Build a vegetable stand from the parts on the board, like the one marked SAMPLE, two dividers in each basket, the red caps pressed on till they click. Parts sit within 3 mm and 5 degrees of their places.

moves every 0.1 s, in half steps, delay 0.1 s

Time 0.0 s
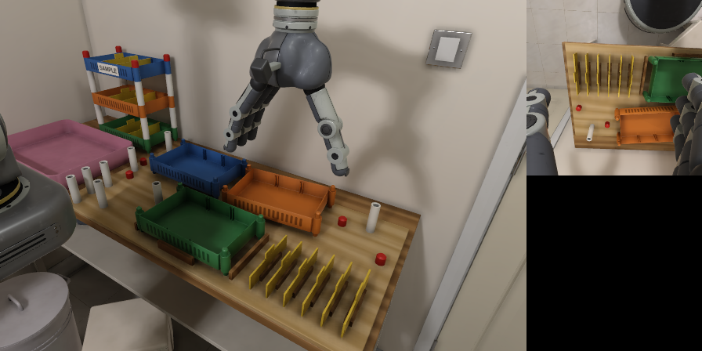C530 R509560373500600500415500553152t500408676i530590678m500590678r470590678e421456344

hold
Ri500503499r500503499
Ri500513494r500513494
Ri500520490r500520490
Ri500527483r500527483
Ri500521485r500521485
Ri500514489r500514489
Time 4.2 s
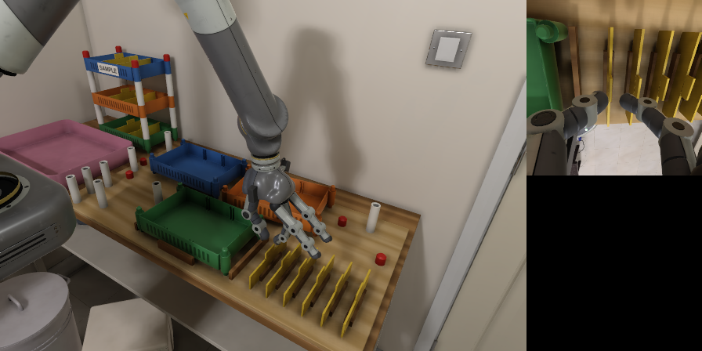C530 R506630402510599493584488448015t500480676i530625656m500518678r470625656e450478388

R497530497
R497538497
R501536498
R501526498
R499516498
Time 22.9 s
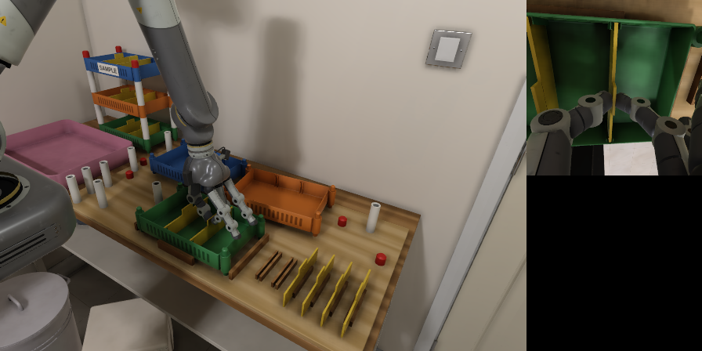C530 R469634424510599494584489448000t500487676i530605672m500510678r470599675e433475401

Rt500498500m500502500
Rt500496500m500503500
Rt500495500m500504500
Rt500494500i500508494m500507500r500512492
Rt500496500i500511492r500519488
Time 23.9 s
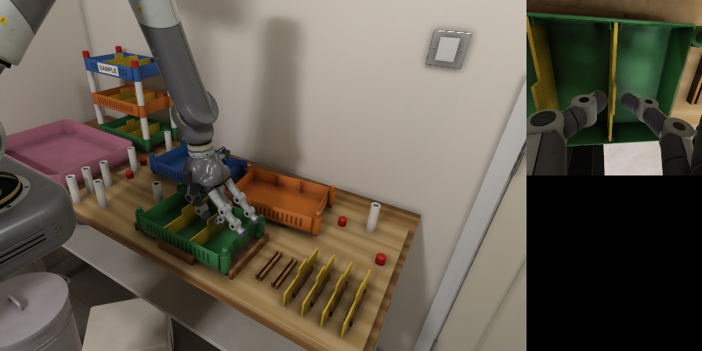C530 R469634424510599494584489448016t500479676i530619662m500519679r470619662e433474400

R509456493i500505496r500505496
R518450489r500503497
R535454478i500504496
R553466467r500503498
R569484458r500504496e535498461
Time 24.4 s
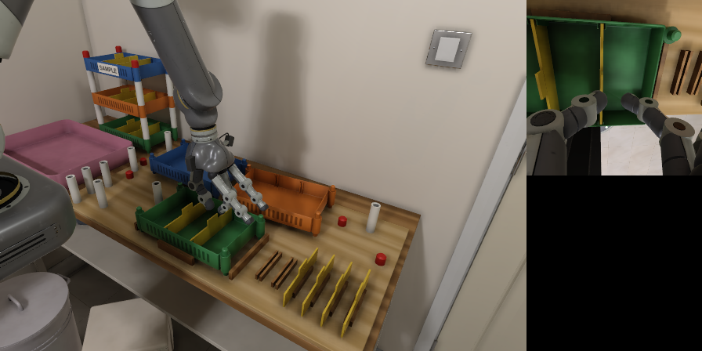C530 R475622421510599494584489448016t500479676i530624658m500519679r470622660e432468390

R582500450r500502498
R585510447r500501499
R585510447
R587510447499500498500
R587510447
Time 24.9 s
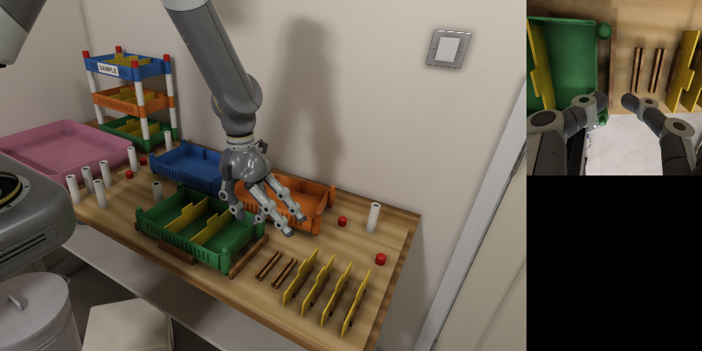C530 R497622407509599494584489448016t500479676i530625657m500519679r470625657e445472382

R585510447
R581512448499500498500
R573516455
R560520463e539528477
R543522474e531524485
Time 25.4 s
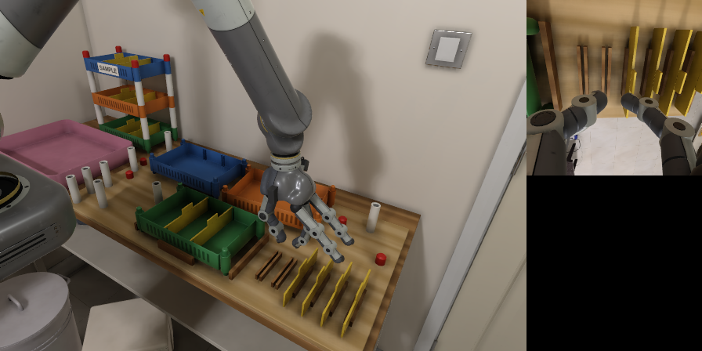C530 R520626393510599494584489448016t500479676i530625657m500519679r470625657e458480374

R524520483e522520496
R510512493e510510499
Re502502501
hold
hold
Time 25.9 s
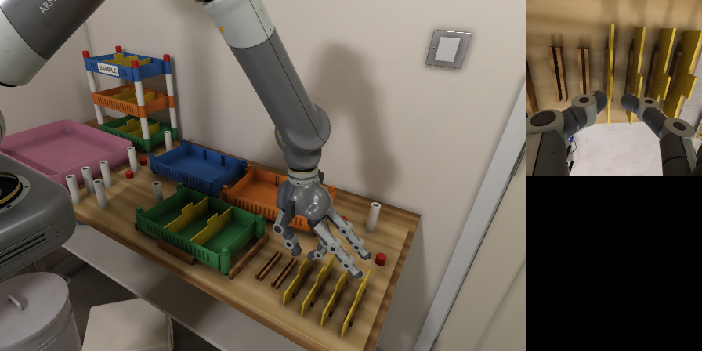C530 R525630390510599494584488448016t500479676i530625657m500519679r470625657e461483374

R500518500
R500534500
R502538499
R502534499
R500524500
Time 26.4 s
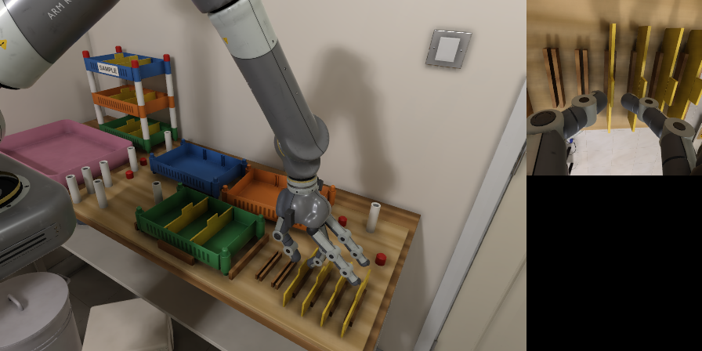C530 R525637389510599494584488448016t500479676i530625657m500519679r470625657e465487376

R500514500
hold
hold
hold
Rt500505500m500494500
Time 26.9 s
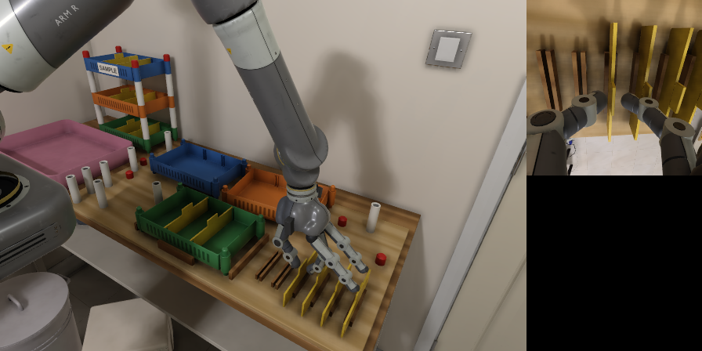C530 R525640389510599494584488448016t500479676i530625657m500519679r470625657e466489376

hold
Rt500505500m500494499
Rt500505500m500494499
Rt500505500m500494500
Rt500505500m500495500
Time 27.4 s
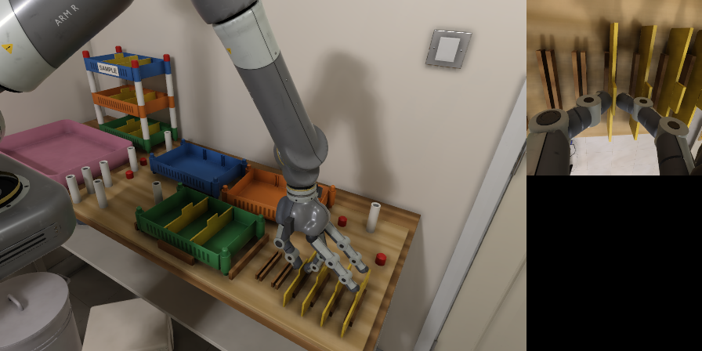C530 R525640389510599494584488448002t500486676i530625657m500511678r470625657e466489376

Rt500501499m500498499
Rt500503498i500496503m500494496r500496503
Rt500505497i500493506m500491495r500493506
Ri500492506r500492506
Rt500506498i500492506m500492497r500492506
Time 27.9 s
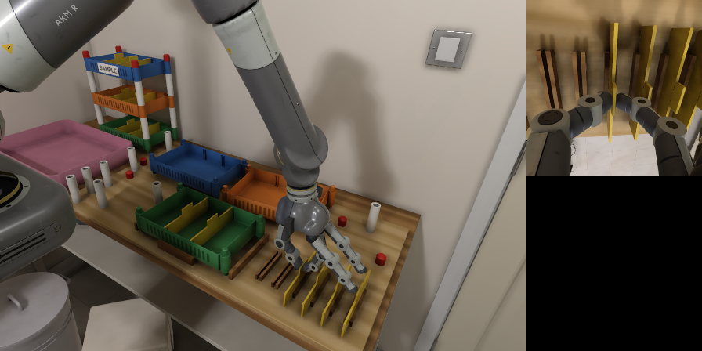C530 R525640389510599494584488448000t500487675i530619662m500510677r470619662e466489376

Ri500492506r500492506
Ri500492505r500492505
Rt500505498i500492505r500492505
Ri500492505r500492505
R500492500i500492504r500492505
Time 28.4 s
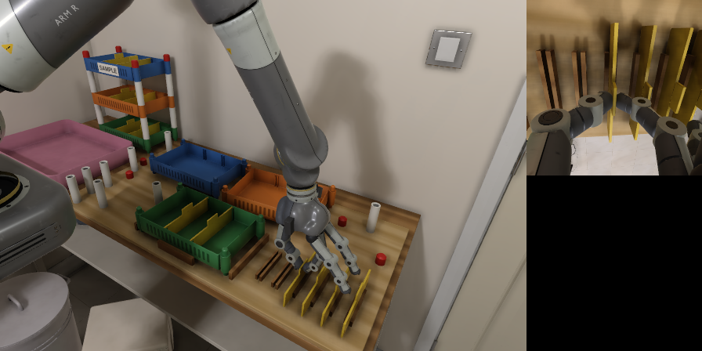C530 R525640389510599494584488448000t500487676i530607670m500510678r470607670e466489376

R500480500i500492504r500492505
R498464501i500493504r500491504
R499450502
R497440511i500495503r500496502
R494440524498498501500
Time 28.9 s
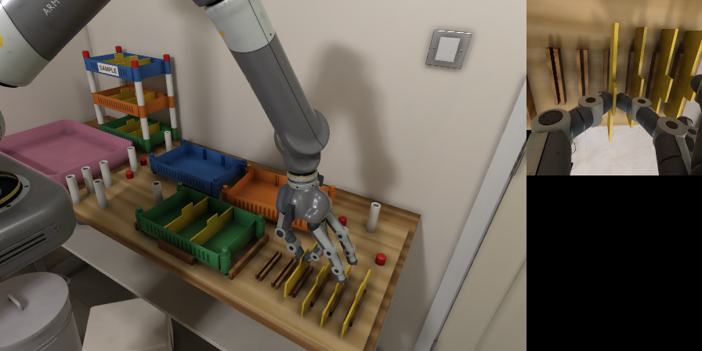C530 R525630390511599494584488448000t500487676i530598675m500510678r470595675e462484375

R491444542e469474507
R486448560499498502500
R482452571497498503500
R481452580497496503500
R479458589
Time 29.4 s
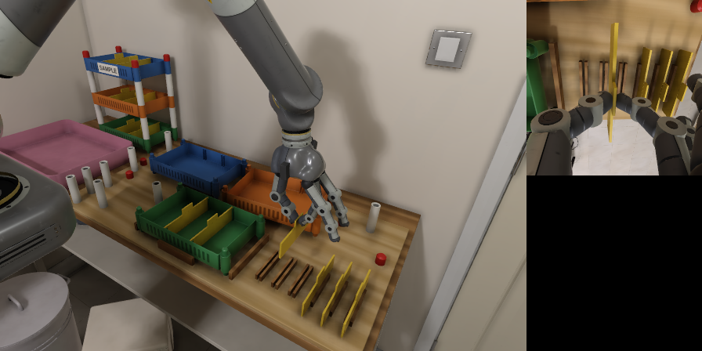C530 R520614407509599492586488450000t500487676i530595676m500510678r470595676e452476380

R478468591499496502500
R477478596499496502500
R475486598499496502500
R475492598497496503500
R477494598497496503500
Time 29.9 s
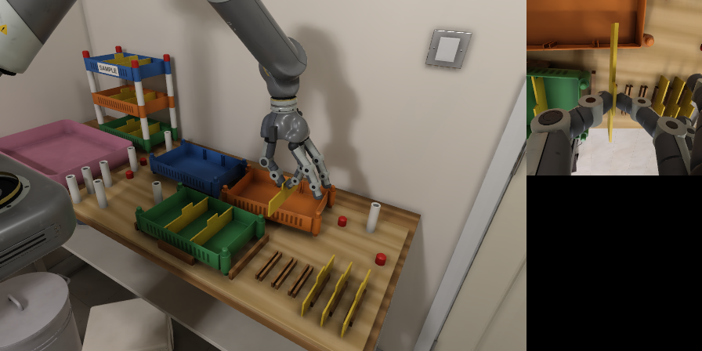C530 R514608434507599490588489453000t500487676i530595676m500510678r470595676e448479392

R477494598499496502500
R475494596499496502500e499528542
R476494594498496501500e501530541
R480496586498496501500e497532542
R481502574
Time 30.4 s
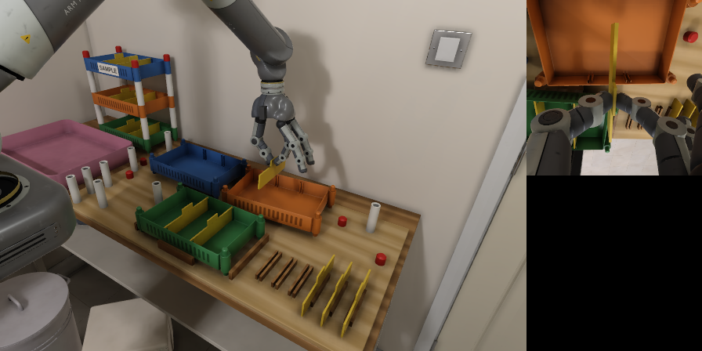C530 R507606460506599488590489457000t500487676i530595676m500510678r470595676e447487405

R485510558501498502500
R491520542
R495530526500498500500
R495534514
R497534505
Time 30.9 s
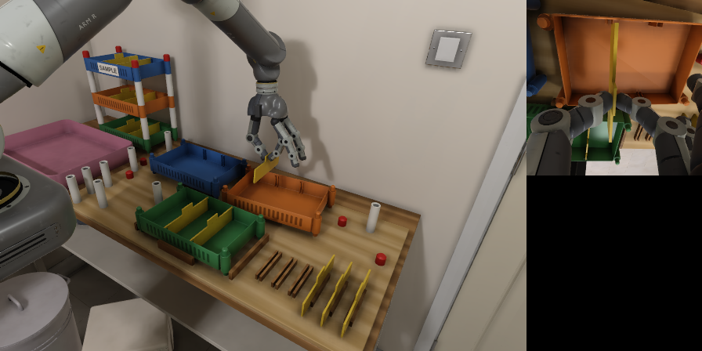C530 R505613471505599487590490458000t500487676i530595676m500510678r470595676e448495412

R500524500
hold
hold
hold
R502500499
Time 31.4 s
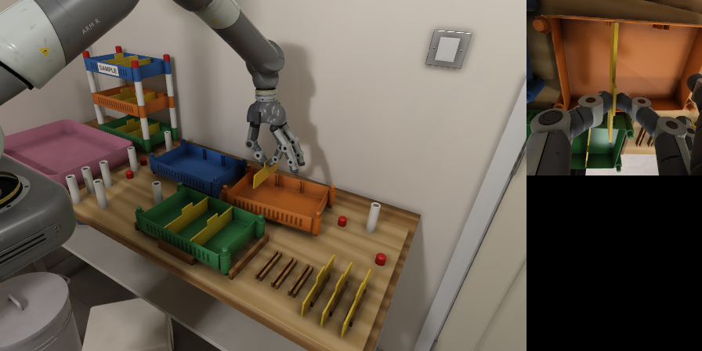C530 R504616471506599488590490458000t500487676i530595676m500510678r470595676e448497413

R502502499
R499510498
R499516498501500498500
R500518500
R500516500499500498500
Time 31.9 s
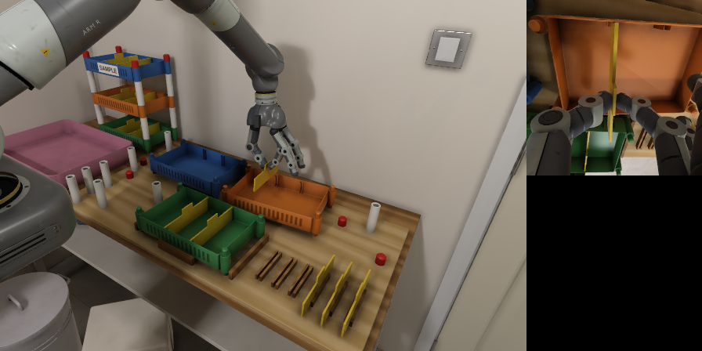C530 R505619471507599488590489458000t500487676i530595676m500510678r470595676e449498413

R500514500
R500514500
R500512500
R502508499
R502504501
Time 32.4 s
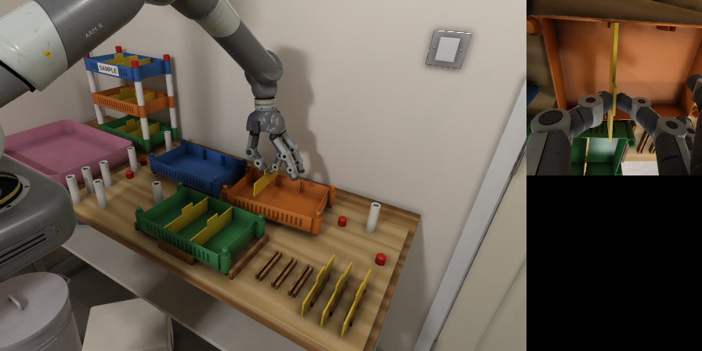C530 R505623471507599488590489458000t500487676i530595676m500510678r470595676e449500414

R501504504502500499500
R501504502506500498500
R499506498505500496500
R499506496507500496500
R497506497507500496500
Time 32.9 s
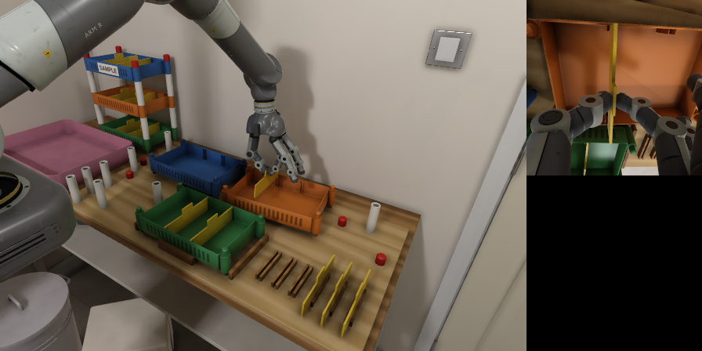C530 R505624471509599492590488458000t500487676i530595676m500510678r470595676e449498413

R496508495506500498500
R497508497506500498500
R499510498
R499514498
R499520498
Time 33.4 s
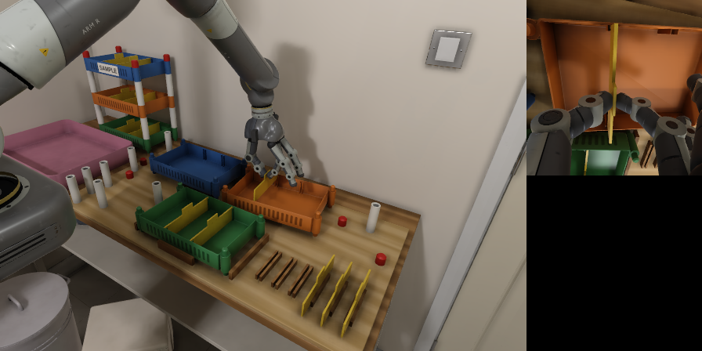C530 R505627470511599496590489457000t500487676i530595676m500510678r470595676e449497412

R499526498
R498528499
R500526500
R500518500
R500512500
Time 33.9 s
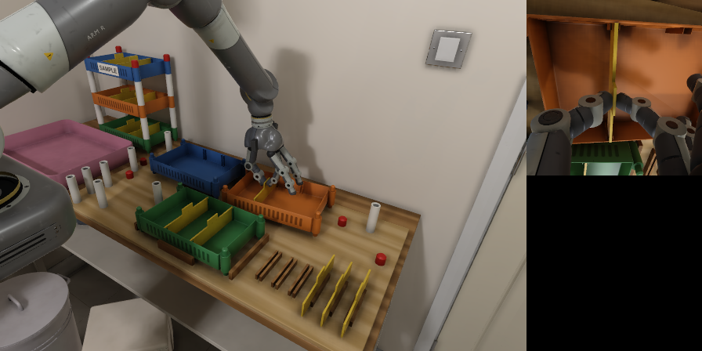C530 R505634470510599496590489457000t500487676i530595676m500510678r470595676e451501414

hold
R500502500
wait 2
Rt500502499m500495498
Rt500499500m500499500
Rt500498500m500502500
